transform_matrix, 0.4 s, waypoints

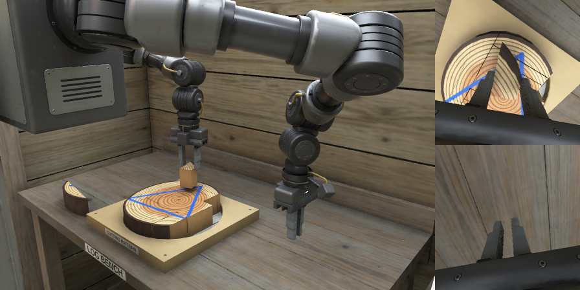R 429 -362 109, 0 0 -100, -100 1 0, 14. L 507 69 152, -1 1 -100, 30 -95 -1, 40. Base. Camera -260 -764 556, 70 65 -29, 68 -74 -1
right matrix: -0.014 -1.000 -0.001 0.429 -1.000 0.014 0.001 -0.362 -0.001 0.001 -1.000 0.109; gripper: 0.014
left matrix: 0.954 0.300 -0.006 0.507 0.300 -0.954 0.006 0.069 -0.004 -0.007 -1.000 0.152; gripper: 0.040
base: 0.000 0.000 0.000

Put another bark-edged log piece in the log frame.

right matrix: -0.016 -1.000 -0.002 0.429 -1.000 0.016 0.001 -0.362 -0.001 0.002 -1.000 0.109
left matrix: 1.000 -0.010 -0.003 0.501 -0.010 -1.000 -0.001 -0.057 -0.003 0.002 -1.000 0.152; gripper: 0.031
